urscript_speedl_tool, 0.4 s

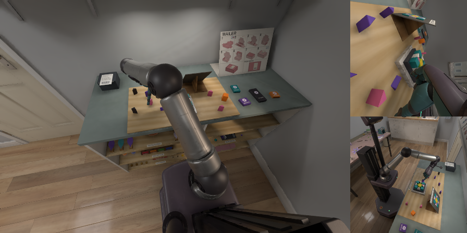R -99 525 485, 12 87 -48, 97 1 25, 71, tips 15 -12 123, 15 103 125, 6 44 75, -10 40 66, -21 39 60. Base. Head -12 54. Camera 1418, 0 81 58, 100 0 0

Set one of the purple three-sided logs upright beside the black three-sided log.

speedl(in_tool([0.008, 0.001, 0.013, -0.01, -0.03, 0.01]), a=5)
rq_move(65)
set_thumb([0.000, 0.000, 0.000])
set_index([0.000, 0.000, 0.000])
set_middle([0.000, 0.000, 0.000])
set_ring([0.000, 0.000, 0.000])
set_little([0.000, 0.000, 0.000])
set_base([0.000, 0.000, 0.000])
set_head([0.00, 0.00])
